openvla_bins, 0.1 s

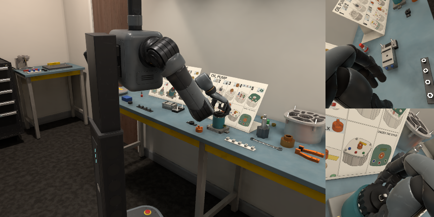R 328 25 1481, -1 94 35, 99 4 -9, 48, tips 17 14 124, 26 78 125, 6 79 125, -14 42 56. L -169 -234 1861, -1 94 34, -95 -12 30, 32, tips 16 -23 124, 26 -70 125, 6 -71 125, -13 -40 66. Base. Camera 1443, 1 -94 -34

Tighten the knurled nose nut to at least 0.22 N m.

128 128 127 127 129 128 92 127 122 129 128 132 129 128 132 129 128 128 128 128 128 128 128 128 128 85 128 128 128 128 128 128 128 128 128 128 128 128 128 128 128
